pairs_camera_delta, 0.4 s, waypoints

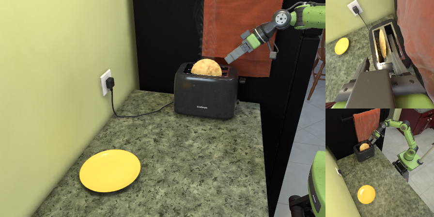R 265 -198 1121, -72 52 46, 33 -32 89, 64. Camera 678, -3 -85 -52

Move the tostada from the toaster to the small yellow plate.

position x=-21 y=-4 z=+7 rotation rx=-0.5 ry=+0.0 rz=+1.0
